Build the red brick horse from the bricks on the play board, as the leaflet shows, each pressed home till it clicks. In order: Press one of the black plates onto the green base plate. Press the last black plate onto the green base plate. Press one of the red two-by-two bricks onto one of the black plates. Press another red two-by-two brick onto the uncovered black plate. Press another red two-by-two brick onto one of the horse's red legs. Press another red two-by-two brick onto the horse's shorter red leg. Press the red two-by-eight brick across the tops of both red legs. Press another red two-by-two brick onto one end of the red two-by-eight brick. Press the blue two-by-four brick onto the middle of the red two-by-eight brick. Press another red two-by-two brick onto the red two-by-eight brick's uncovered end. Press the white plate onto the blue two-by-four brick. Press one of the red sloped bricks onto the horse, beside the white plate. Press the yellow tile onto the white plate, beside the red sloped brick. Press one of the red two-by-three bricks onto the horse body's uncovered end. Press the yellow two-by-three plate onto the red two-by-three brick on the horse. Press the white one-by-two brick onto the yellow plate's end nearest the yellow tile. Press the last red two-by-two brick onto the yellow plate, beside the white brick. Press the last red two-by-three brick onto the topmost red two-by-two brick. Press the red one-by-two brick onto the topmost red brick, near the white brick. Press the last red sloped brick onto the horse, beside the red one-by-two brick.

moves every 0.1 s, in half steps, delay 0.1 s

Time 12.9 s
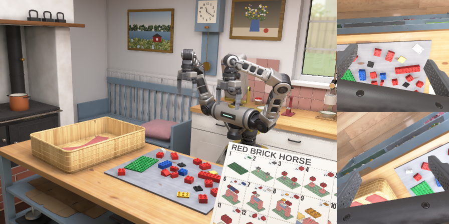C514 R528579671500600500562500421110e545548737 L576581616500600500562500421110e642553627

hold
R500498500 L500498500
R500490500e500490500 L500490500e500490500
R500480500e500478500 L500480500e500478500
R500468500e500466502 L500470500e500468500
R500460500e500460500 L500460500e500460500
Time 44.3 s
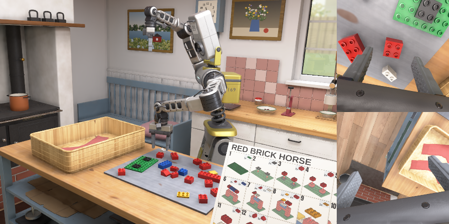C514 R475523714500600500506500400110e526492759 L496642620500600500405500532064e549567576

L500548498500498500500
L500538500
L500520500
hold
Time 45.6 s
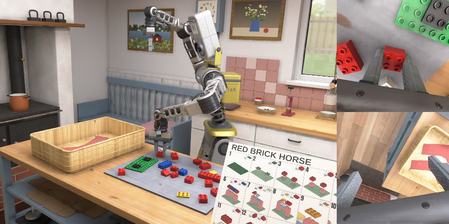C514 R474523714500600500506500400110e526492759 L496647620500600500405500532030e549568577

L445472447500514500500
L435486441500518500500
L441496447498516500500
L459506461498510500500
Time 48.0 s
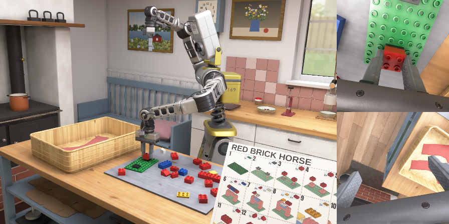C514 R475522714500600500506500400110e526492759 L480647605500600500410500544030e543569578

hold
L502510502500500498500
L500504502500500500500
L500502502
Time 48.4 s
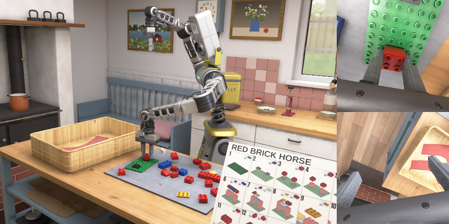C514 R475523714500600500506500400110e526492759 L480647605500600500410500544030e543569578

hold
hold
L500502502500500500534
hold
hold
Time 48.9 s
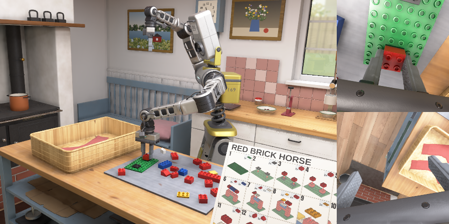C514 R475523714500600500506500400110e526492759 L480647605500600500410500544051e543569578

hold
L500488498
L498468498
L488460484500494500500
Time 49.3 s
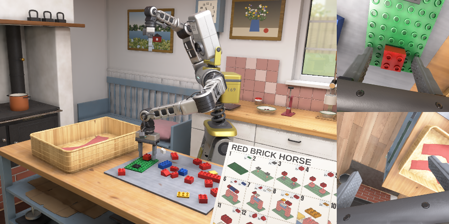C514 R474523714500600500506500400110e526492759 L480645605500600500410500544064e543568578

L473470457500482500500
L459482439500472500500
L453490433500468500500
L451494431500466500500
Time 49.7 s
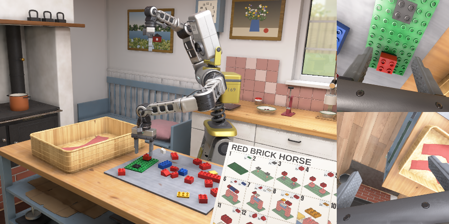C514 R475523714500600500506500400110e526492759 L474640596500600500405500531064e541567579

L451496429500464500500
L453496431500464500500
L453494431498466500500
L453496433498466500500e449500527
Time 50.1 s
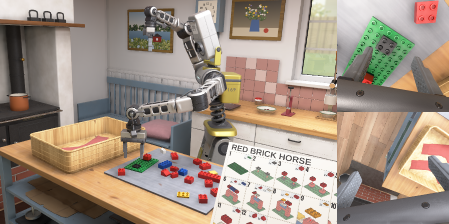C514 R474523714500600500506500400110e526492759 L464639581500600501400500505064e533569583

L455500435498468502500
L465504447498476502500
L479514468498488500500
L488516484498496500500
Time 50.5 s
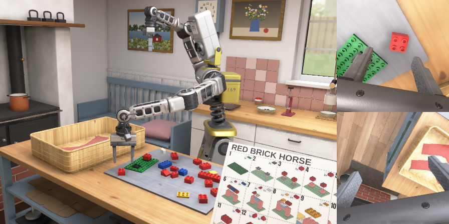C514 R474523714500600500506500400110e526492759 L455639569500600500401500484064e523570589

hold
hold
hold
L502522498500498500500
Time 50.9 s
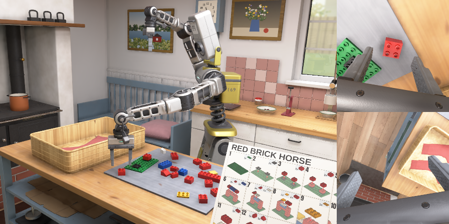C514 R475523714500600500506500400110e526492759 L455640567500600500401500484064e521571590

L502544498500496500500
L500548500500496500500
L500538500
L500520500
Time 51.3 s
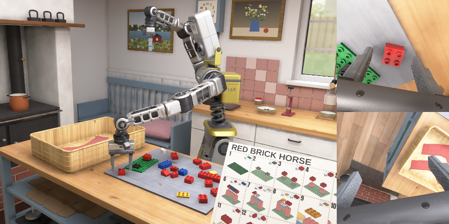C514 R474523714500600500506500400110e526492759 L455648567500600500402500481064e519575593

L500506500
hold
hold
L500500500500500500460
L500500500500500500460
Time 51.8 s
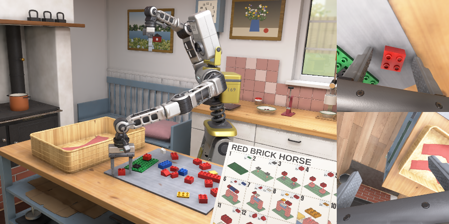C514 R474523714500600500506500400110e526492759 L455650567500600500402500481063e519576593

L500500500500500500460
L500500500500500500490
L500488500500500500490
L500468500500500500490
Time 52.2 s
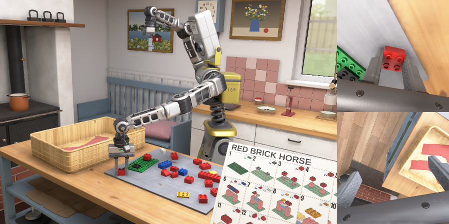C514 R474523714500600500506500400110e526492759 L455650567500600500402500481030e520575593

L506458506500506500500
L516462518500518500500
L524474524500528500500
L525482527502532500500
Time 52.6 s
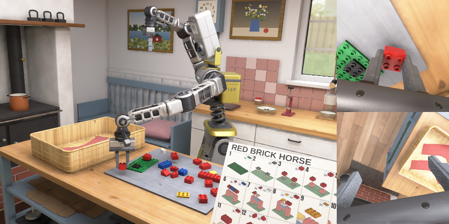C514 R475523714500600500506500400110e526492759 L458642570500600499400500493030e526571587

L525488529502534500500
L525490529500534500500e526486481
L523490526500536500500e526482483
L523490526502536500500e526488485
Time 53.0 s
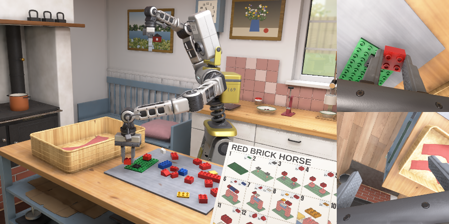C514 R475523714500600500506500400110e526492759 L463639576499600500402499519030e533568582

L525492527502534498500
L525492527500534498500
L521500526500528500500
L518508520500516500500
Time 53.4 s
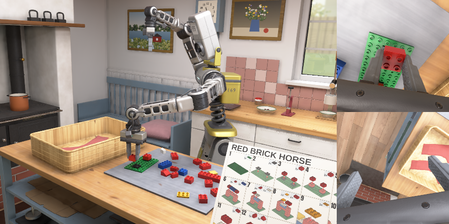C514 R475523714500600500506500400110e525493759 L468638581500600500408500540030e538567580

L512512512500506500500
hold
hold
hold
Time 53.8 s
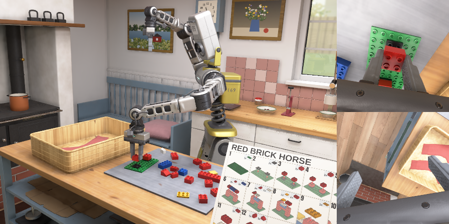C514 R474523714500600500506500400110e525493759 L470639584500600500410500545030e540567579

L498518502
L498534502502500500500
L502530498514500504500
L502516494524500508500
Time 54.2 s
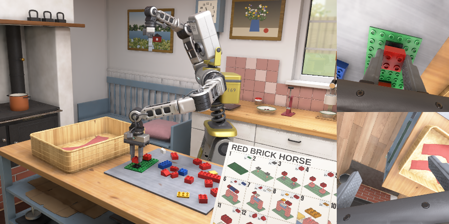C514 R474523714500600500506500400110e525493759 L469644584500600502411499545030e539569580

L502506492518500506500
L500506498
L498504504
L498502506
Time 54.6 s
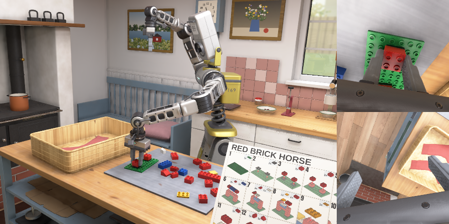C514 R474523714500600500506500400110e525493759 L470646583496599512411491544030e540570579

L498500506
L500502504
L498502504492500498500
L500502502484500496500
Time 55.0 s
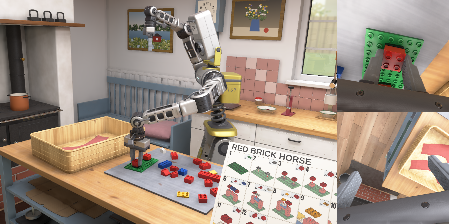C514 R475523714500600500506500400110e525493759 L469646584497599510411493544030e540570579

L500502502484500496500
L500504498488500496500
L502512498492500496500
L504522496496500496500
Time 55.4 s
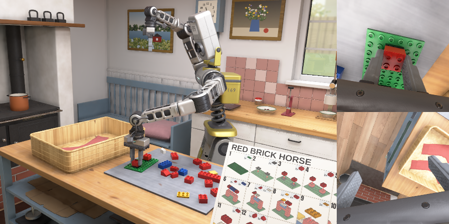C514 R475523714500600500506500400110e525493759 L469646584500600501411499545030e538570580

L506522496
hold
L504510498
L502504498500500500500
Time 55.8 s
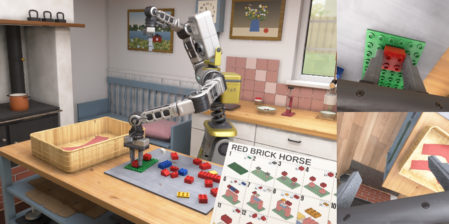C514 R475523715500600500506500400110e525493759 L469647584500600500411500545030e538570580

L502502498
hold
hold
L500502500500500500534
hold
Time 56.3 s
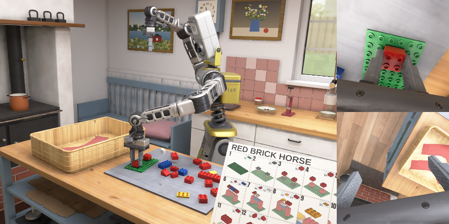C514 R475523714500600500506500400110e525493759 L469647584500600500411500545032e538570580

hold
hold
L500486500
L500462500
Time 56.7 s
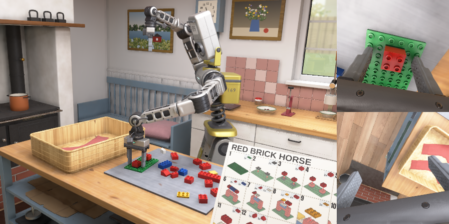C514 R474523714500600500506500400110e525493759 L469646584500600500411500545064e538570580

L514442492
L542438477
L569452463
L589478454
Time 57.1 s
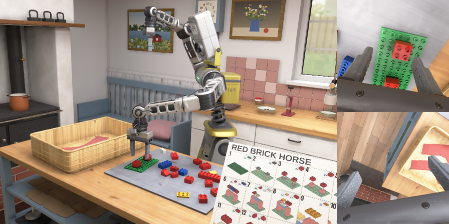C514 R475523714500600500506500400110e525493759 L480634579499600500411500545064e548565576

L599496450
L601500448
L601500448
L601500450500502500500
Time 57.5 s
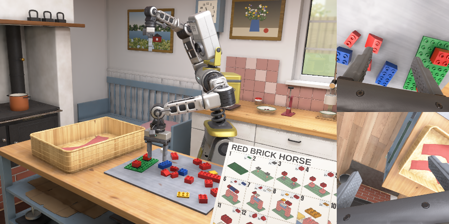C514 R475523714500600500506500400110e525493759 L502634567500600500411500545064e569560574

L601500450
L601500448
L595506450e570484515
L583516456e554488515
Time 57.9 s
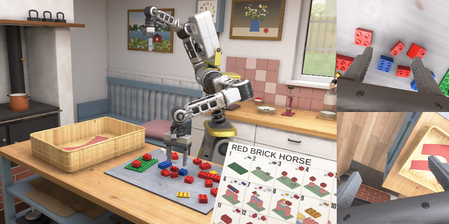C514 R475523714500600500506500400110e525492759 L521634558500600500411500546064e586554577

L561526469e528492509
L534534483500500498500e506498502
L512528494
L502514498
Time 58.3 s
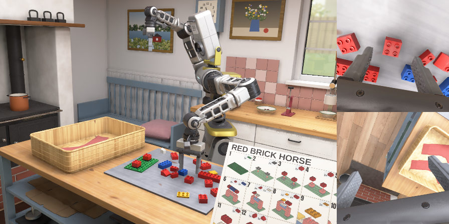C514 R474523714500600500506500400110e526492759 L529641554500600500411500546064e589553578

hold
hold
hold
L500522500
L500542500
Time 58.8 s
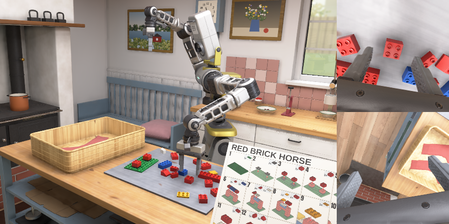C514 R474523714500600500506500400110e526492759 L529641553500600500411500546064e588553578

L500546500
L500536500
L500522500
hold
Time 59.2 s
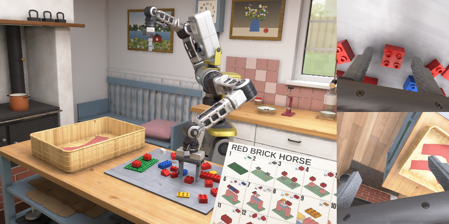C514 R474523714500600500506500400110e526492759 L529650554500600500411500546064e584555576

L500500500
hold
L500498500500498500460
L500500500500498500460
L500500500500500500460
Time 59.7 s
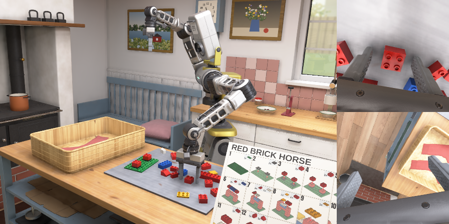C514 R474523714500600500506500400110e525492759 L529650554500600500411500545046e584555576

L500500500500502500469
L500496500
L498476500
L492456508
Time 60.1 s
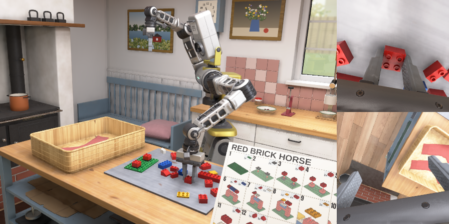C514 R474523714500600500506500400110e525492759 L529649554500600500411500546030e585554577

L469458535
L443472563
L428484577
L424490581
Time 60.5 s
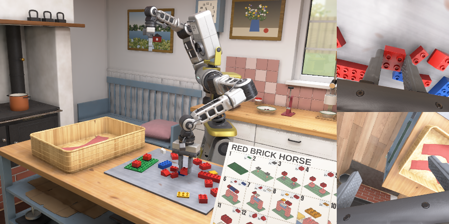C514 R475523714500600500506500400110e526492759 L521641563500600500411500546030e583555576

L424490581
L424490581502498500500
L424490581
L424490581
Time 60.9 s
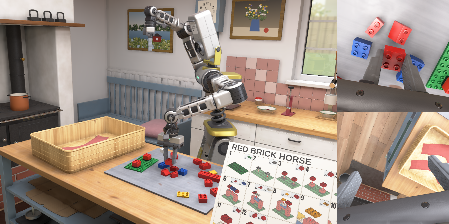C514 R475523714500600500506500400110e526492759 L504639580500600500411500545030e570559574

L424490581
L424492581e416520506
L431494575e418514512
L439496563
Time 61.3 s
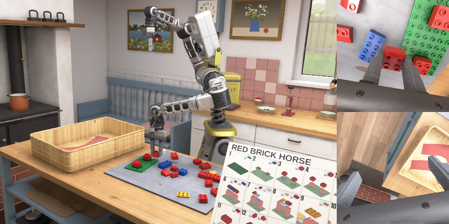C514 R474523714500600500506500400110e526492759 L486637599500600500411500545030e552564575

L459506545
L475514526
L490512510
hold
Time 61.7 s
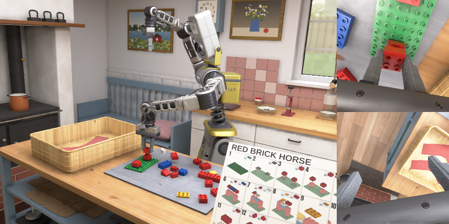C514 R474523714500600500506500400110e526492759 L480639605500600500411500545030e544566578

L500502500
hold
L500500500
hold
L502502500496500508500
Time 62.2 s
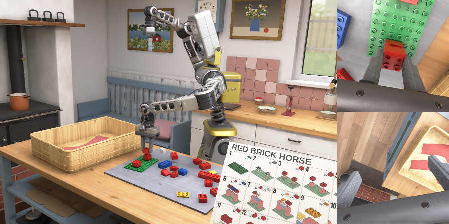C514 R474523714500600500506500400110e526492759 L480639605500600500411500545030e544566578

L506508502492500520500
L508510502494500522500
L504506502
L498504500
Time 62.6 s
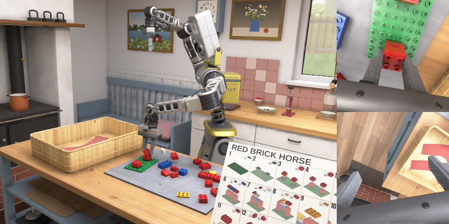C514 R475522714500600500506500400110e526492759 L481641606488599496411491545030e549565576

L496504500
L496502498
L494502498
L496502498500500496500
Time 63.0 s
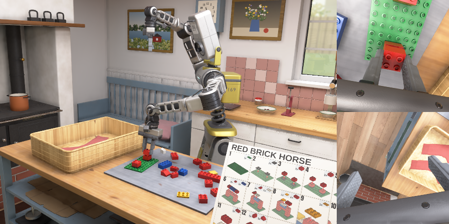C514 R475523714500600500506500400110e526492759 L480641606488599496411491545030e548566576

L496502500504500488500
L498504500506500484500
L500504500504500486500
L502510500502500490500
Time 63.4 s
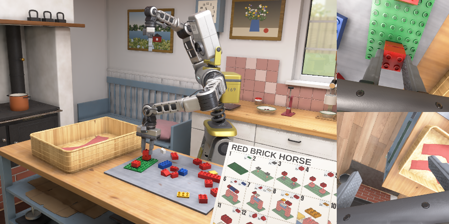C514 R474523714500600500506500400110e526492759 L480641605497600499411497545030e544566578

L504520500502502494500
L506524498500502496500
hold
L504514500
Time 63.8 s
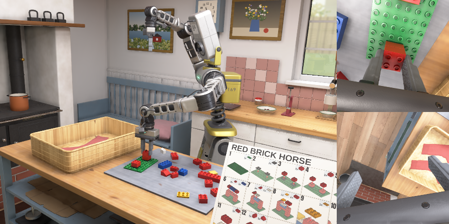C514 R475522715500600500506500400110e526492759 L480642605500600500411500545030e543567578

L502508500500500498500
L502504500
hold
L502504500500500500500
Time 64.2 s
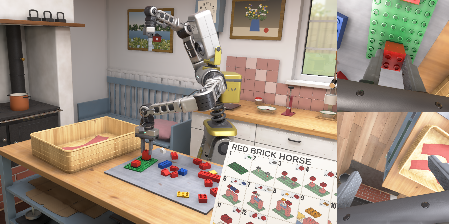C514 R475523714500600500506500400110e526492759 L480642605500600500411500545030e543567578

hold
hold
L502504500500500500534
hold
hold
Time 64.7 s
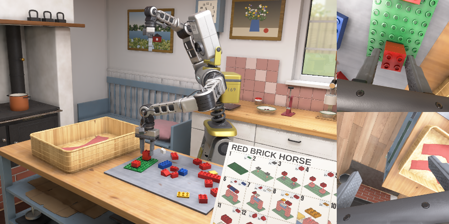C514 R474523714500600500506500400110e526492759 L480642605500600500411500545064e543567578

hold
L500486500
L500464500
L514448500500504500500
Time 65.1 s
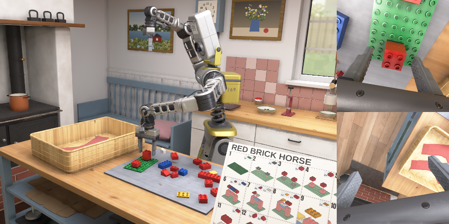C514 R474523714500600500506500400110e526492759 L480639605500600500411500545064e544566578

L540442499500510500500
L570454495500516500500
L592482496500520498500
L604502496500522498500
